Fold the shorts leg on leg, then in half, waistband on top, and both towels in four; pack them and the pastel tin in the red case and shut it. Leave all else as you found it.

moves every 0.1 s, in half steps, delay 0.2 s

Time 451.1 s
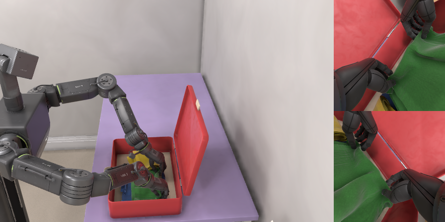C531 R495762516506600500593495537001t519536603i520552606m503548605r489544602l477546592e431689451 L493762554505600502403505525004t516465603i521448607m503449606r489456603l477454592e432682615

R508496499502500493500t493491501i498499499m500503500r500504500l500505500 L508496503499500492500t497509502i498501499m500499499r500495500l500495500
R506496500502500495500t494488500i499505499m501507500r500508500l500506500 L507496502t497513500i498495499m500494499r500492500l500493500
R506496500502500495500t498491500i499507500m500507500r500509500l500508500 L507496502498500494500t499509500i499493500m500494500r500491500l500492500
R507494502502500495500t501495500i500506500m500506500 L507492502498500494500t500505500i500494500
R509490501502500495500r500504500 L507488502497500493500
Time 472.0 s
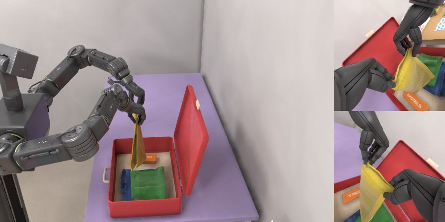C531 R470697562498599513589496546003t513533603i517549606m504548605r489542602l477544592e433661471 L469695587499599487407504538000t513468605i517456606m502460606r490461602l476460592e395661654

Rt502519492i499486495
Rm500494497
R497498497m500493497
Ri500485494r500499500l500499500
Rt502520491
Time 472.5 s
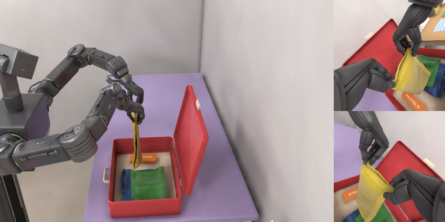C531 R469696560498599513589496546002t513533604i516549606m503548605r489542602l477544592e432660469 L468694585498599488407503538000t513468605i517456606m502460606r490461602l476460592e395660653

hold
L499498496
L498498494
R499500496
hold
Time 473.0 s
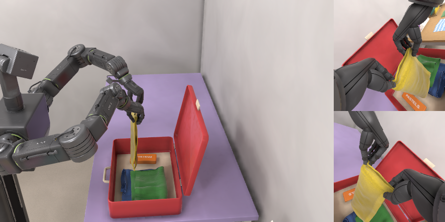C531 R469696560498599513589496546002t513533604i517549606m503547605r489541602l477543592e432660469 L468694585498599488407503538000t513468605i517456606m502460606r490461602l476460592e395660653

hold
R497498497
hold
hold
hold
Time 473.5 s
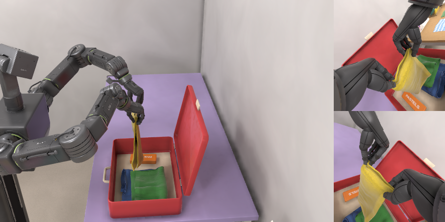C531 R469696559497599513589496546002t513533604i517549606m503547605r489541602l477543592e432660469 L468694584498599488407503538000t513468605i517456606m502460606r490461602l476460592e395660653

hold
hold
hold
hold
hold
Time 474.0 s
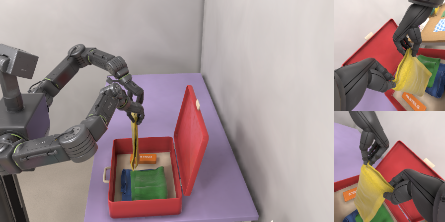C531 R469696559497599513589496546002t513533604i517549606m503547605r489541602l477543592e432660469 L468694584498599488407503538000t513468605i517456606m502460606r490461602l476460592e395660653

hold
hold
hold
hold
hold
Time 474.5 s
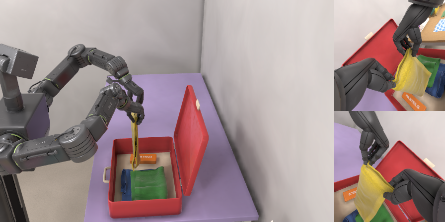C531 R469696559497599513589496546002t513533604i517549606m503547605r489541602l477543592e432660469 L468694584498599488407503538000t513468605i517456606m502460606r490461602l476460592e395660653

hold
hold
hold
hold
hold
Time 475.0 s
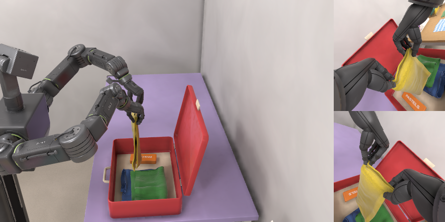C531 R469696559497599513589496546002t513533604i517549606m503547605r489541602l477543592e432660469 L468694584498599488407503538000t513468605i517456606m502460606r490461602l476460592e395660653

hold
hold
hold
hold
hold
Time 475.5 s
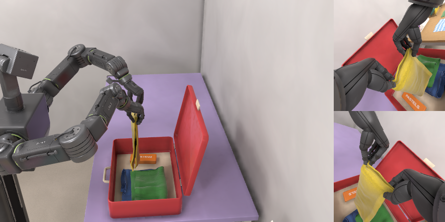C531 R469696559497599513589496546002t513533604i517549606m503547605r489541602l477543592e432660469 L468694584498599488407503538000t513468605i517456606m502460606r490461602l476460592e395660653

hold
hold
hold
hold
hold
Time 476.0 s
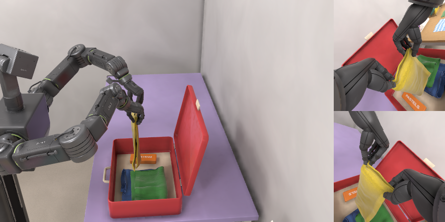C531 R469696559497599513589496546002t513533604i517549606m503547605r489541602l477543592e432660469 L468694584498599488407503538000t513468605i517456606m502460606r490461602l476460592e395660653

hold
hold
hold
hold
hold
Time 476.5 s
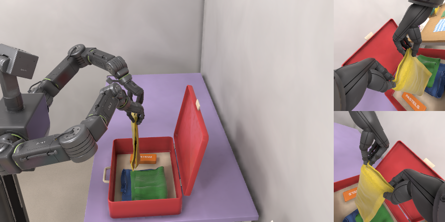C531 R469696559497599513589496546002t513533604i517549606m503547605r489541602l477543592e432660469 L468694584498599488407503538000t513468605i517456606m502460606r490461602l476460592e395660653

hold
hold
hold
hold
hold
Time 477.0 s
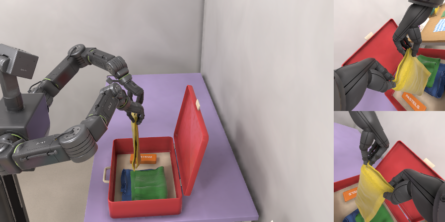C531 R469696559497599513589496546002t513533604i517549606m503547605r489541602l477543592e432660469 L468694584498599488407503538000t513468605i517456606m502460606r490461602l476460592e395660653

hold
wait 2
L499498496
R497500488 L498496490
R498500479 L498496479
R499500466 L498496467
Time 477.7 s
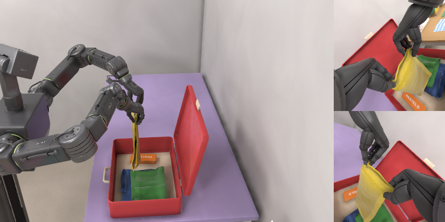C531 R469696559497599513589496546002t513533604i517549606m503547605r489541602l477543592e432660469 L468694584498599488407503538000t513468605i517456606m502460606r490461602l476460592e396660653

R500500457 L499496455
R498500447 L498496447
R500502440498500501500 L500496440e528476467
R500502435 L500494435499502498500e530474462
R500502434 L500494434
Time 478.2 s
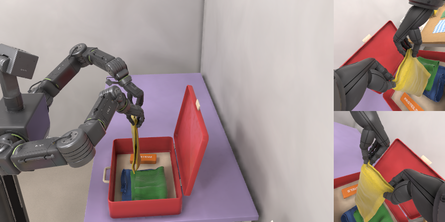C531 R469696552498599513589496546002t513533604i517549606m503547605r489541602l477543592e430662461 L468693577498599488407503538000t513468605i517456606m502460606r490461602l476460592e400657649

R500502434 L500494434
R500502435e478508449 L500494434
R500502440 L499494438
R500500446 L499494444
R499500455 L498496456
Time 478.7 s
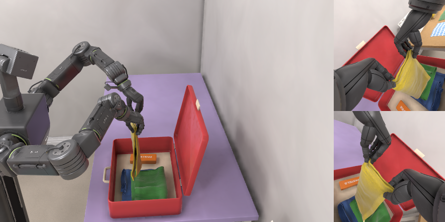C531 R470697539497599513589496546002t513533604i517549606m503547605r489541602l477543592e426664450 L469692564498599488408503538000t513468605i517456606m502460606r490461602l476460592e406652640

R499500466 L499496464
R498500479
hold
hold
hold
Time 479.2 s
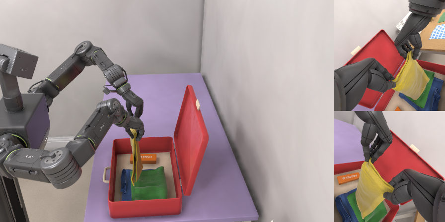C531 R470697531497599513589497546002t513533604i517549606m503547605r489541602l477543592e423665445 L469692556499599488408503538000t513468605i517456606m502460606r490461602l476460592e409650636

hold
L497500499
hold
hold
R498498501
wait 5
R498508501 L498506501
R498516501 L498514501
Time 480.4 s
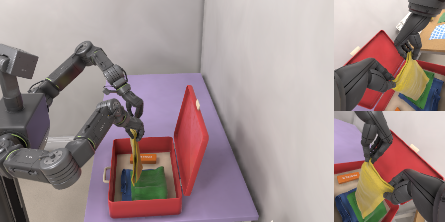C531 R470697531497599513589497546002t513533604i517549606m503547605r489541602l477543592e423665445 L469692556499599487408504538000t513468605i517456606m502460606r490461602l476460592e409650636

R500524500 L498522501
R501528497499500498500 L500528500
R501532497 L502532499e507506495
R504536499 L504536499
R508538499 L508538499
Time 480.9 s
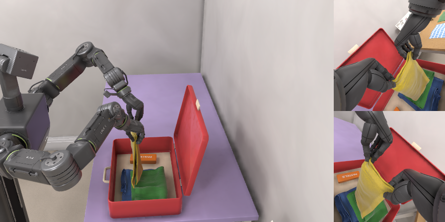C531 R471702531498599512589496546002t513533604i517549606m503547605r489541602l477543592e424667444 L469696556498599487408503538000t513468605i517456606m502460606r490461602l476460592e410651636

R513540499 L513540499499498498500
R522540500501500497500 L522542500
R528542500e509518505 L529544502499498496500
R535542501500500496500 L536544503499500496500
R539542502 L539544502499500496500
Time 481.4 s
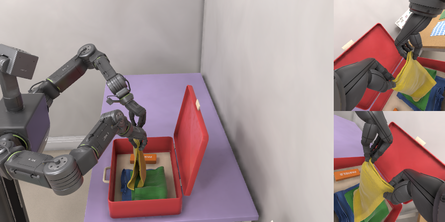C531 R474710531498599513589496546002t513533604i517549606m503547605r489541602l477543592e425672445 L473705556499599487407504537000t513468605i517456606m502460606r490461602l476460592e412654635

R542544503503500497500 L542544503499500496500
R543542500503500497500 L542544503499500496500
R543542500 L542544503499500496500
R541542501500502496500 L539544502499500496500e523522482
R539542502500502496500 L539542502
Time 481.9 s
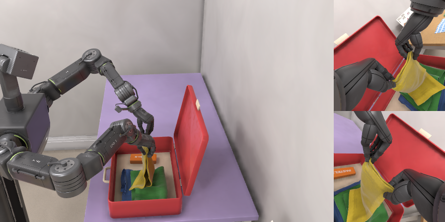C531 R483719532500599514589494546002t513533604i517549606m503547605r489541602l477543592e428676447 L482714556501599486408507538000t513468605i517456606m502460606r490461602l476460592e417660633

R537540501 L538540502499498496500
R537538501501500497500 L538538502
R535534501503500497500 L535536501500500496500
R532532500 L533532502500500496500
R530528501 L529530502
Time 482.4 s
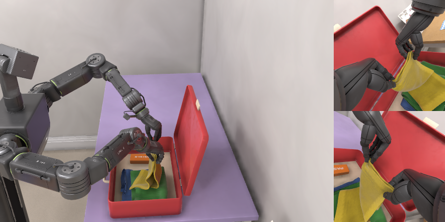C531 R491727532502599514589492545002t513533604i517549606m503547605r489541602l477543592e430681450 L490722557503599485407508537000t513468605i517456606m502460606r490461602l476460592e421664630

R526526500501500497500 L526526500
R524522501 L524524501499500498500
R520520501 L520520503
R515516500 L516516502499500498500
R509510501
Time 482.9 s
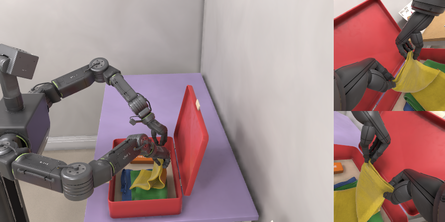C531 R497733532503599515589490545002t513533604i517549606m503547605r489541602l477543592e432685453 L496728557504599486408510537000t513468605i517456606m502460606r490461602l476460592e424668627

Re502500506 L504504499
R500500500
hold
hold
hold
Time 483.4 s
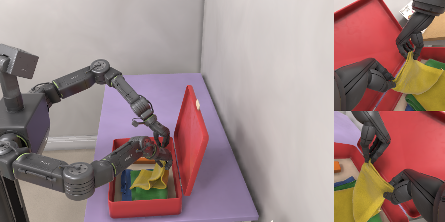C531 R499734532503599515589490545002t513533604i517549606m503548605r489541602l477543592e432685454 L498729557505599485408510537000t513468605i517456606m502460606r490461602l476460592e425669627

hold
L496498501
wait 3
R493492498 L494492500
R490486497 L491486499
R484478498 L486478497
R482474498 L481474497
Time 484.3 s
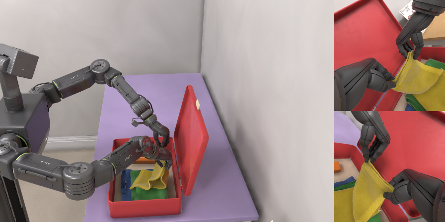C531 R498733532503599515589490545002t513533604i517549606m503547605r489541602l477543592e432685454 L497729557505599485408510537000t513468605i517456606m502460606r490461602l476460592e424669627

R478470498 L480468497
R477466496 L475464497
R473462496 L473460498501500502500e487474505
R471458497 L470460495
R466456496499500503500e492472490 L468456495
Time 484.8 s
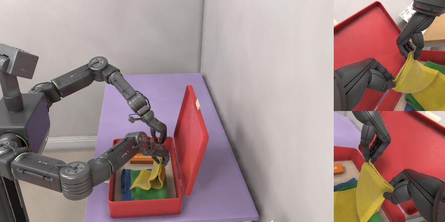C531 R495727532504599515589490545002t513533604i517549606m503548605r489541602l477543592e430682451 L493723557505599485408510537000t513468605i517456606m502460606r490461602l476460592e422665629

R464454497 L464454495
R462452496 L462452496499500503500
R458450497499500503500 L458450497
R455450496 L455450496
R455450496499500503500 L455448496501500504500
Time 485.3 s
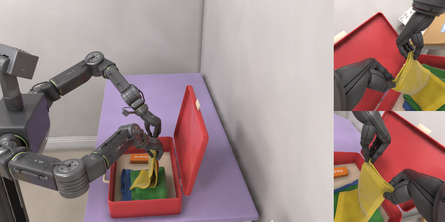C531 R487718531502599515589491545002t513533604i517549606m503548605r489541602l477543592e428677448 L487714556504599485408509537000t513468605i517456606m502460606r490461602l476460592e419660631

R454450497499500503500 L453450495
R452450498499500503500 L453452495501502504500
R452454498497500503500 L451454496501502504500e477472507
R450456498 L451456496
R452460498e486472491 L450460498501500504500
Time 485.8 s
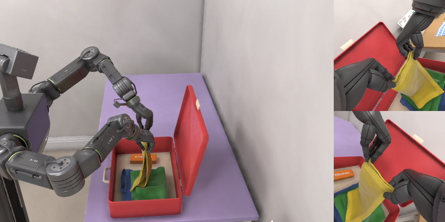C531 R478709530501599514589493545002t513533604i517549606m503547605r489541602l477543592e425672445 L478704555502599486408507537000t513468605i517456606m502460606r490461602l476460592e414655634

R449464496499498503500 L450464498
R452468498 L450468498
R452472498500500504500 L452472498501500502500
R454476499499500503500 L454474499
R457478500499500503500 L458478497501500504500
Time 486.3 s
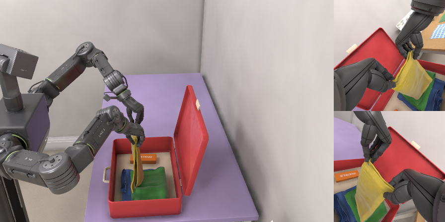C531 R469702530500599513589494545002t513533604i517549606m503547605r489541602l477543592e422667442 L468697554501599486407506537000t513468605i517456606m502460606r490461602l476460592e409650636

R461482498 L461482498
R465484499 L464486497
R469488497 L467488498
R474490500 L473488498
R480494499 L481492501
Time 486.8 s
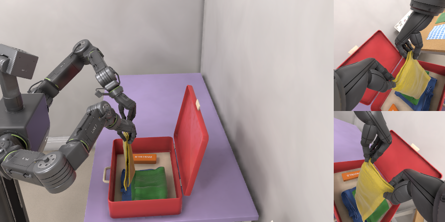C531 R461698529499599513589495545002t513533604i517549606m503547605r489541602l477543592e420665441 L460693554499599487407504537000t513468605i517456606m502460606r490461602l476460592e406648637

L489496500
hold
hold
R498498501
hold
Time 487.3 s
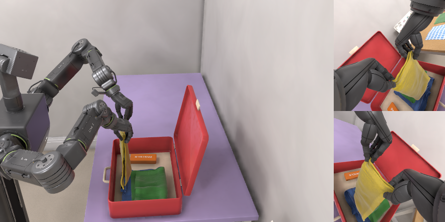C531 R459698529498599513589496545002t513533604i517549606m503547605r489541602l477543592e419665440 L458692554499599487407504537000t513468605i517456606m502460606r490461602l476460592e405648638

hold
hold
hold
hold
hold
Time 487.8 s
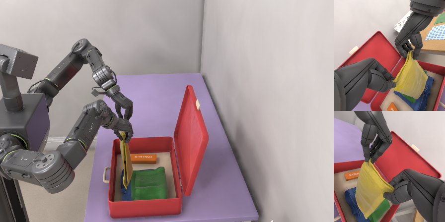C531 R459697529498599513589496545002t513533604i517549606m503547605r489541602l477543592e419665440 L458692554499599487407504537000t513468605i517456606m502460606r490461602l476460592e405648638

hold
hold
hold
hold
hold
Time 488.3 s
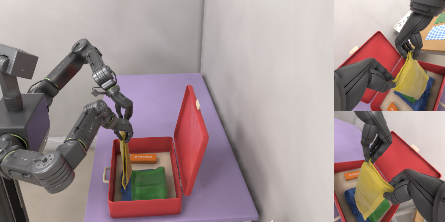C531 R459697529498599513589496545002t513533604i517549606m503547605r489541602l477543592e419665440 L458692554499599487407504537000t513468605i517456606m502460606r490461602l476460592e405648638

hold
hold
hold
hold
hold
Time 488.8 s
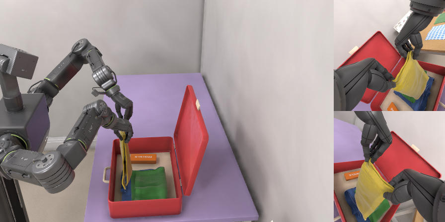C531 R459697529498599513589496545002t513533604i517549606m503547605r489541602l477543592e419665440 L458692554499599487407504537000t513468605i517456606m502460606r490461602l476460592e405648638

hold
R500502500 L500504500
R500508500 L500508500500502500500
R502512499 L502512499
R504516500499500503500 L504516500
R506518500 L504518500
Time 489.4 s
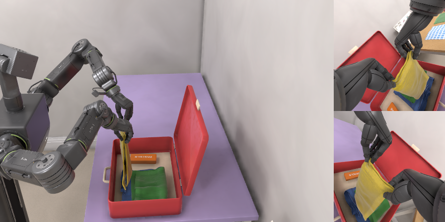C531 R460698529498599513589496545002t513533604i517549606m503547605r489541602l477543592e420665440 L459693554499599487408504538000t513468605i517456606m502460606r490461602l476460592e406648638

R506520500 L506520500e507502495
R509520501 L508520499
R511520500 L511520500
R515520500 L513520501
R518520502 L518520502
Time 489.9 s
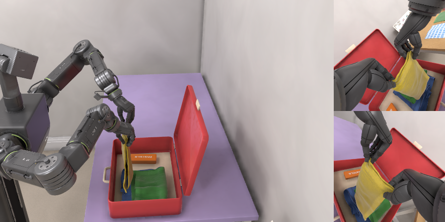C531 R462702529497599512589497545002t513533604i517549606m503547605r489541602l477543592e421667441 L461698554499599487408504538000t513468605i517456606m502460606r490461602l476460592e407649637

R522518502501498497500 L522518500
R524518501 L526518500499500498500
R528518500501500497500 L528520500
R530520501e507506506 L531520503
R535518501 L533518502499500498500
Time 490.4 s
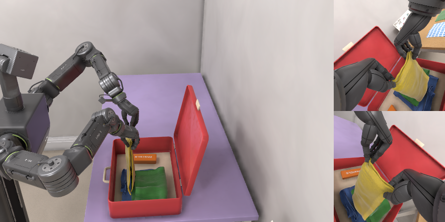C531 R466707530498599512589496546002t513533604i517549606m503547605r489541602l477543592e422670441 L465702554499599487408504538000t513468605i517456606m502460606r490461602l476460592e410652636

R535518501501500497500 L536518503499500496500
R535518501 L535518501
R535518501503500497500 L535518501499500496500
R535518501 L535518501499500496500e516510487
R537516501502502495500 L538516502499498496500
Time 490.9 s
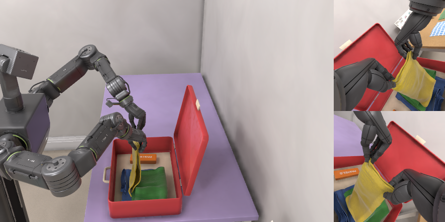C531 R474711530499599513589495546002t513533604i517549606m503547605r489541602l477543592e424672443 L473706554500599486408505538000t513468605i517456606m502460606r490461602l476460592e413655635

R537518501 L538516502500498496500
R537518501 L538516502499498496500
R537518501503500497500 L537518501498500494500
R535518501502500495500 L535518501
R535518501 L535518501498500494500
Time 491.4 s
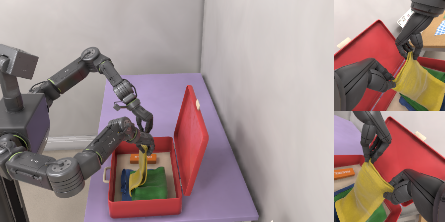C531 R482714530501599514589493545002t513533604i517549606m503547605r489541602l477543592e426675446 L481709555503599485408508538000t513468605i517456606m502460606r490461602l476460592e416657632

R535518501 L536518503
R533518502503500497500 L533518502
R533518502 L533518502499500496500
R530518501502502495500 L530518501
R529518502 L529516502499498496500
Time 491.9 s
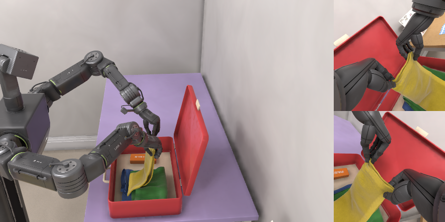C531 R490718531503599516589490545002t513533604i517549606m503547605r489541602l477543592e428678448 L489713555505599484408510538000t513468605i517456606m502460606r490461602l476460592e419661630

R526518500500502496500 L527516502500498496500
R524516501 L524516501500498496500e512510487
R524516501501500497500 L524516501499500496500e512510487
R522516500503500497500 L522516500499500496500
R520514501 L520516501499500496500
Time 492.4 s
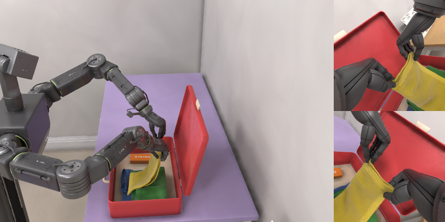C531 R496722531505599516589488544002t513533604i517549606m503548605r489541602l477543592e430680450 L495717555507598484408513537000t513468605i517456606m502460606r490461602l476460592e422663628

R517514500 L518514502499500496500
R515512500501500497500 L515512500
R513512501 L513512501
R512510502500500496500e507504512 L511510500499500498500
R509508501e503498507 L509508501
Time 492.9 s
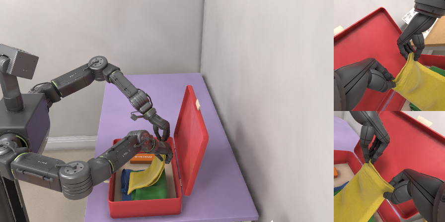C531 R500725531507598518589486544002t513533604i517549606m503548605r489541602l477543592e431683452 L499720555509598483408514537000t513468605i517456606m502460606r490461602l476460592e424666627

R506504500e502498506
R502500499
L500500500
hold
hold
hold
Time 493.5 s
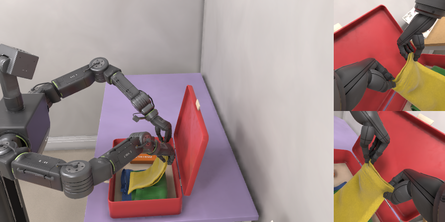C531 R501726531508598518588485544002t513533604i517549606m503548605r489541602l477543592e431682453 L500722556509598483408515537000t513468605i517456606m502460606r490461602l476460592e424667626

R497502499 L496502500
R497506499 L496506500
R497510499 L497510499
R497512499 L497514499499498498500
R499514496 L497516499
R499516496 L497518499
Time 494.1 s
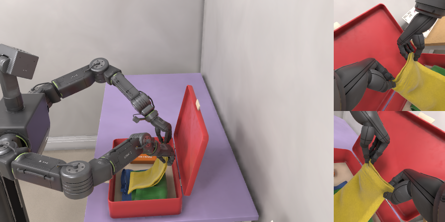C531 R501728531508598518588485544002t513533604i517549606m503548605r489541602l477543592e431683453 L500723555509598483408515537000t513468605i517456606m502460606r490461602l476460592e425667626

R499516496500502500500 L497518499
R497518497 L497520497
R497520497 L497522497
R497520497 L495524498
R495520498 L492524497499500498500
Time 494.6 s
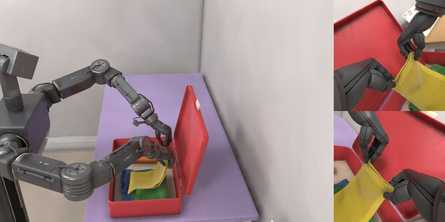C531 R501732530508598518589485544002t513533604i517549606m503548605r489541602l477543592e431685452 L500727555510598483408516536000t513468605i517456606m502460606r490461602l476460592e425669626

R492522497 L488524496
R486522497501500497500 L481524497e501508502
R481522497 L477524496499500496500e500508504
R477520496503500497500 L473518498
R475516497 L469516497499500496500
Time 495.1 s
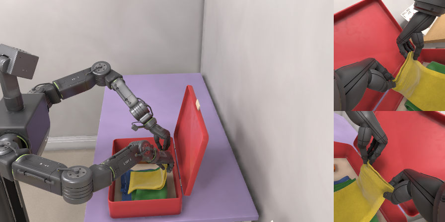C531 R500736530509598518589484543002t513533604i517549606m503548605r489541602l477543592e431688451 L498732554511598482408517536000t513468605i517456606m502460606r490461602l476460592e425672626

R471512497503500497500 L464510497499500496500
R469510497 L462508496499500496500
R464508497503500497500 L460508497499498496500
R464508497 L460510497499500496500
R464508497502500495500 L460510497498500494500
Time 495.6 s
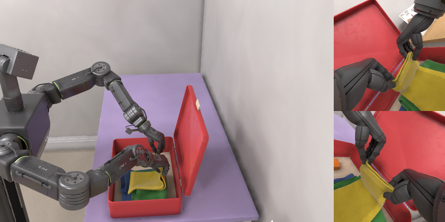C531 R495739529511597520588481543002t513534604i517549606m503548605r489541602l477543592e429690447 L492735554514597481409520535000t513468605i517456606m502460606r490461602l476460592e424674630

R464508497502502495500e490510485 L461512498498500494500
R464510497502502495500e490506485 L461512498
R465510499502502495500e490508487 L461512498498500494500
R465512499502500495500e487516484 L461514498
R465510499502500495500e487520484 L462516498498500494500
